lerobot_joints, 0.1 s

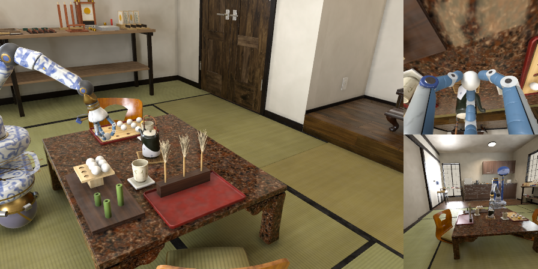R joints 48 37 18 89 -9 40 -72, 545 -319 462, 27 -8 -96, 72 68 14, 34, tips 0 -25 146, 22 12 146, -22 12 146. Torso joints 45. Base. Camera 161 -1752 1099, 50 76 -40, 84 -54 2
{"j1.pos": 47.7, "j2.pos": 36.9, "j3.pos": 17.6, "j4.pos": 88.8, "j5.pos": -8.8, "j6.pos": 40.2, "j7.pos": -71.6, "grip.pos": 24, "thumb_x.pos": 0.0, "thumb_y.pos": -25.5, "thumb_z.pos": 146.2, "index_x.pos": 21.8, "index_y.pos": 11.8, "index_z.pos": 146.5, "middle_x.pos": -21.6, "middle_y.pos": 12.3, "middle_z.pos": 145.8, "t1.pos": 45.0, "forward.pos": 0.0, "left.pos": 0.0, "turn_left.pos": 0.0}

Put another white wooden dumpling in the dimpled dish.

{"j1.pos": 52.4, "j2.pos": 35.4, "j3.pos": 16.9, "j4.pos": 88.7, "j5.pos": -7.2, "j6.pos": 41.6, "j7.pos": -73.3, "grip.pos": 14, "thumb_x.pos": 0.0, "thumb_y.pos": -21.8, "thumb_z.pos": 145.1, "index_x.pos": 16.6, "index_y.pos": 8.3, "index_z.pos": 144.5, "middle_x.pos": -17.0, "middle_y.pos": 10.1, "middle_z.pos": 144.1, "t1.pos": 45.0, "forward.pos": 0.0, "left.pos": 0.0, "turn_left.pos": 0.0}
